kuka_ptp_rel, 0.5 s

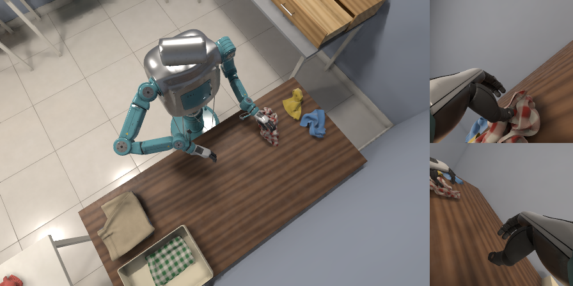R joints 60 59 -68 130 31 -48 47, 478 -137 183, 29 19 -94, 78 52 34, 45, tips 15 17 124, 21 76 125, 4 77 125. L joints -5 14 -8 111 -50 -31 63, 511 297 69, 68 19 -71, -68 -19 -70, 40, tips 15 -19 124, 21 -74 125, 4 -75 125. Torso joints 304. Base. Camera 752 -287 1487, -24 16 -96, 55 83 0

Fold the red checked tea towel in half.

R: GRIP(44.4)
L: PTP_REL {A1 1.45, A2 0.45, A3 0.25, A4 -1.26, A5 0.58, A6 0.35, A7 -0.24}
L: GRIP(40.5)
